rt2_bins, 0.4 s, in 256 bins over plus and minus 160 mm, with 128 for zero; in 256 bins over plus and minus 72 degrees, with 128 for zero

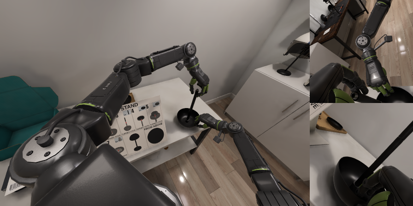R 572 68 50, 9 35 -93, 25 90 37, 0, tips 14 38 124, 24 51 124, 7 52 126, -10 43 56, -22 41 51. L 587 145 270, 0 1 -100, -2 100 1, 16, tips 16 -31 123, 23 -61 124, 6 -63 125, -10 -43 56, -22 -42 51. Base. Head 37 46. Camera 90 49 675, 55 41 -73, 60 -80 0

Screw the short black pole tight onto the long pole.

0 128 128 128 128 128 128 254 128 128 128 128 128 128 128 128 128 128 128 128 128 128 128 127 127 128 127 129 195 212 128 128 128 128 128 128 128 128 128 128 128 128 128 128 128 128 128 128 128 128
